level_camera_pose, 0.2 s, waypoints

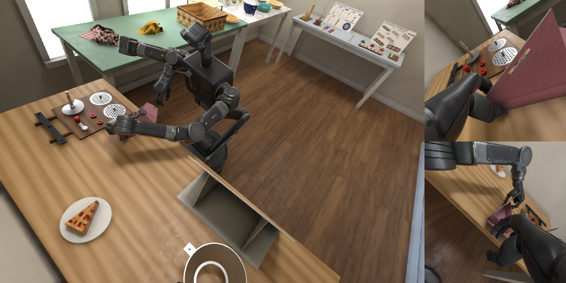R -130 754 900, 0 100 0, -50 0 -87, 34, tips 15 22 124, 24 72 126, 7 71 125, -10 41 66, -21 39 60. L -302 822 694, 4 98 17, 79 8 -61, 16, tips 22 -25 126, 20 -60 124, 5 -53 122, -10 -43 56, -22 -42 51. Base. Camera 1676, 14 75 65, 98 -18 0
R467689475500600500450500413034t500500500i500500500m500500500r500500500l500500500 L424705424504598517579508439016t500500500i500500500m500500500r500500500l500500500 B500500500

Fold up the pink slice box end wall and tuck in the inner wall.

R462692479500600500457500410035t500499500i500499500 L425706423504599517579507439002t501452477i499523489m500519487
